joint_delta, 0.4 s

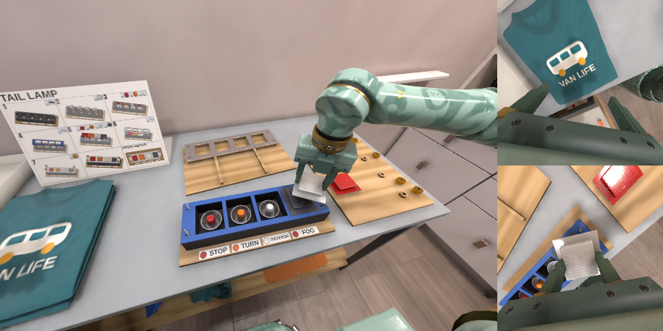R joints 110 60 -89 129 -122 114 65, 420 -240 917, 0 -1 -100, -55 -83 0, 55. L joints 112 83 -77 110 152 -140 41, 425 444 994, 0 1 -100, -66 -75 -1, 110. Torso joints 211. Base. Head -14 46. Camera 202 -20 1245, 68 -17 -72, -25 -97 0

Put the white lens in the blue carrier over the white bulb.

R511339482474525455387492 L503500501500504496503500 T499 B500500500
